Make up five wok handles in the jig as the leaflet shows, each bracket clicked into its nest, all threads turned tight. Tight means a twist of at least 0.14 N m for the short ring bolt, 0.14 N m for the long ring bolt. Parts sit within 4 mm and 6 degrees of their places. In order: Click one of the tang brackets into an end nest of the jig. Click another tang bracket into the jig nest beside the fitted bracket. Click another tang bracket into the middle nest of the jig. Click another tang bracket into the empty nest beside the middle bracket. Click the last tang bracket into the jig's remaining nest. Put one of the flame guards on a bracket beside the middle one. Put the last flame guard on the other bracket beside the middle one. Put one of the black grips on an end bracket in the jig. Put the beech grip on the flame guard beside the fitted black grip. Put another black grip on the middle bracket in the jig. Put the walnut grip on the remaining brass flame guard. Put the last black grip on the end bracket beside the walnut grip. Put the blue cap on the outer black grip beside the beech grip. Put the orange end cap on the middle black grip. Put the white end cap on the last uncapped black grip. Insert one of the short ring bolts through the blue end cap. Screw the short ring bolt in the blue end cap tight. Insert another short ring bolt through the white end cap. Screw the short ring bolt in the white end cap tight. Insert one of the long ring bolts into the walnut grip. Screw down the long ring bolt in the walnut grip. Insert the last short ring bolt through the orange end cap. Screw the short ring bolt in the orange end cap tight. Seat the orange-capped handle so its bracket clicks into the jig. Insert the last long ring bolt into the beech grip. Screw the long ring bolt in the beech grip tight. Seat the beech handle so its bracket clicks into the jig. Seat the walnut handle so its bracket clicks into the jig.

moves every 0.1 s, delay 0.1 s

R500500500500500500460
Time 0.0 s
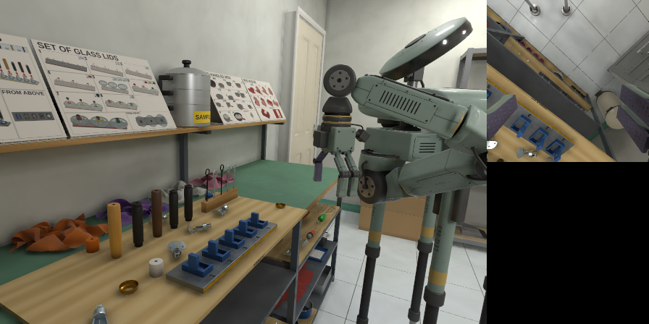C511 R552548420500600500523500403120e632521397

R496499502501500502460
R489498505502501506460
R480495509504502511460
R472492513506502515460
R466487518509502519460e493514492
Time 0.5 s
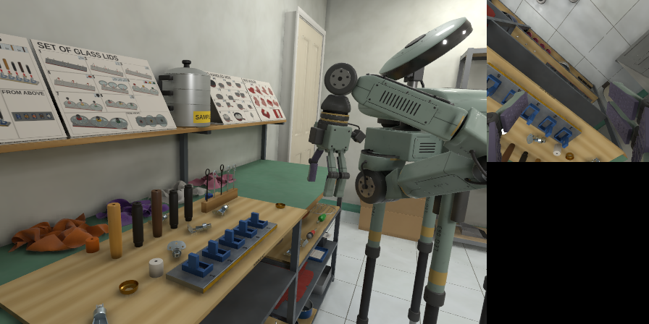C511 R546546423488599505521507403095e631524396

R461481522511502522460e492517491
R462475523513502524464e491521490
R464470523514502524500e491522490
R467466522516502523500e490524490
R470462522517502523500e489524491
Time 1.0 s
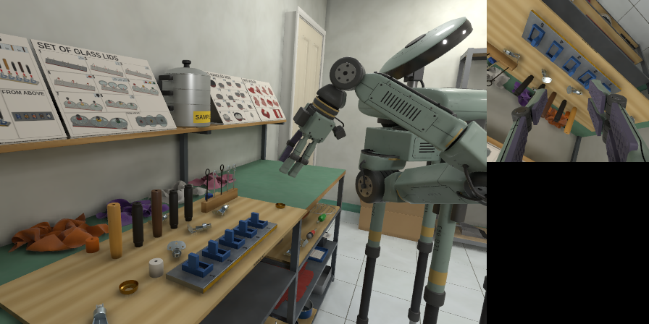C511 R526533435451583527509536407049e626532391

R475459520518502523500e490525492
R480457517518502522500e489527492
R484454513519502522500e488527493
R488451510520502521500e488527494
R493451506521502520500e487528495
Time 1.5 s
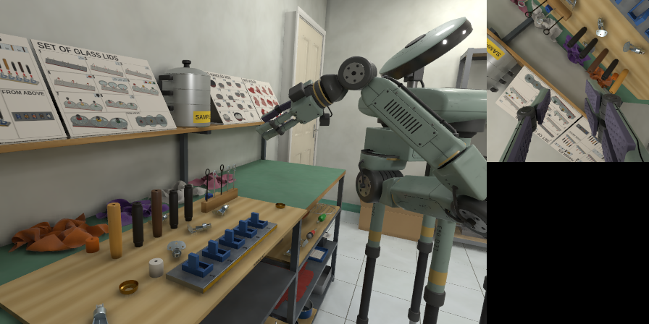C511 R514510445426544552485564424046e619545387

R497451502522503520500e487529496
R500452497522503519500
R504453492522503519500
R507453487523503518500
R510456482523503517500e487528501
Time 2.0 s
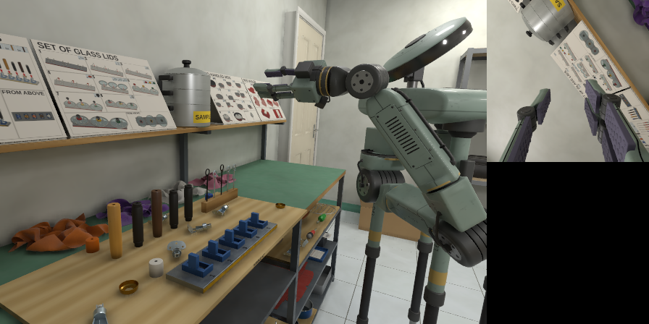C511 R514483443423493563457579456046e611560385

R512459477523502517500
R515463471523502517500
R516468466523503516500
R517471462524503515500
R518477458524503515500e485530507
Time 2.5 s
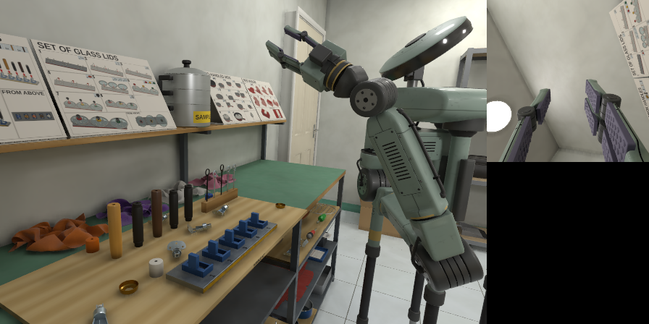C511 R522463428435446553433574492046e603575386

R519483454524503515500
R519489450524502514500
R519494447524502514500
R518499450522502513500
R515504456519502511500
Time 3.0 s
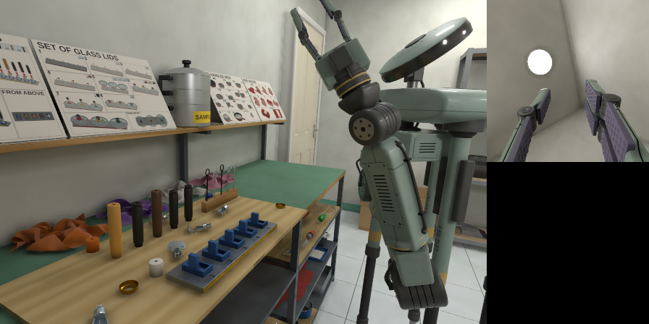C511 R532456402455414524417550524046e593591392

R512506465515501509500
R508506473511500507500
R505504484507500504500
R502502494
hold
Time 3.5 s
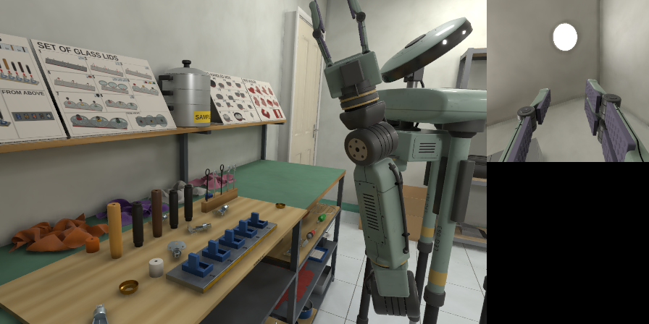C511 R536458387466406505412534534046e586600398

hold
hold
hold
R501498500501500501500
R502494501502501502500
R503490503502501504500
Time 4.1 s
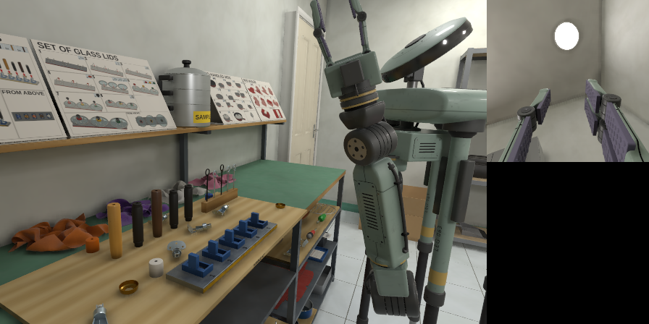C511 R537458387467406504412532535046e586600398

R506486504503502506500
R508484503504502507500
R511481503505503509500
R513479504506504510500
R516477504507505512500
